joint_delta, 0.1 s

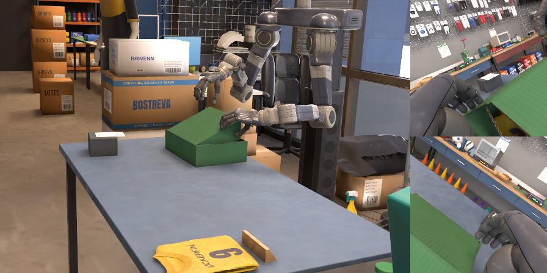R joints 47 24 -80 120 5 -69 34, 467 -36 1007, 28 23 -93, 92 22 32, 58, tips 15 11 125, 21 84 125, 4 84 125, -13 84 122, -28 86 109. L joints 73 11 -46 88 81 -72 -61, 490 222 935, 34 -56 -76, -73 35 -59, 52, tips 15 -13 124, 21 -80 126, 4 -80 125, -13 -81 122, -28 -83 109. Torso joints 646. Base. Camera 1442 1994 1385, -42 -88 -23, -91 42 3

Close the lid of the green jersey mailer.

R332531554498415377608501t500500500i500501500m500501500r500500500l500500500 L500499500500499501500498t501500500i500501500m500501501r500500500l500500500 B500500500
